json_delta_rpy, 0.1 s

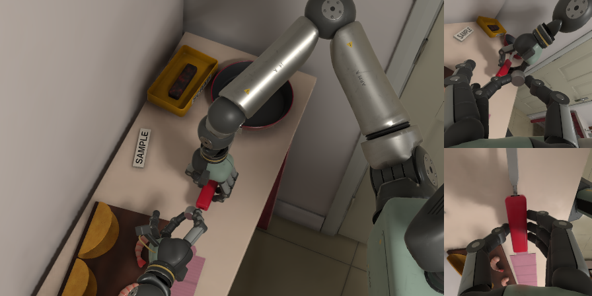R 439 -353 926, 0 0 -100, -95 32 -1, 24, tips 0 -21 145, 23 21 147, 0 21 147, -23 21 146. L 484 -219 1027, -31 -92 -23, -76 9 65, 21, tips 0 20 144, 23 -78 145, 0 -18 146, -23 -78 145. Base. Camera 487 479 2426, -4 -53 -85, -100 -3 7

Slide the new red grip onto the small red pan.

{"right": {"position": {"x": -0.1, "y": -1.2, "z": -0.6}, "grip": 0.08}, "left": {"grip": 0.05}}
